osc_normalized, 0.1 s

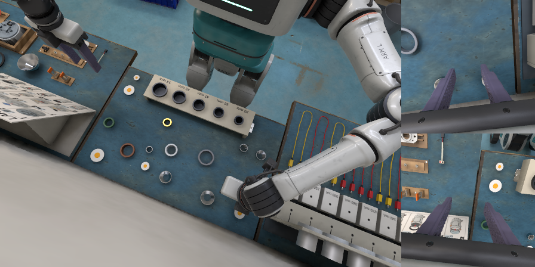R 380 -385 162, 0 0 -100, 0 100 0, 67. L 554 225 65, 0 0 -100, 1 100 0, 52. Base. Camera 600 97 720, -27 -8 -96, -41 91 4

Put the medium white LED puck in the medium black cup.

[0.000, 0.000, 0.000, 0.000, 0.000, 0.000, -0.04, 0.086, 0.084, -0.027, 0.000, 0.000, 0.000, 0.19, 0.000, 0.000, 0.000]
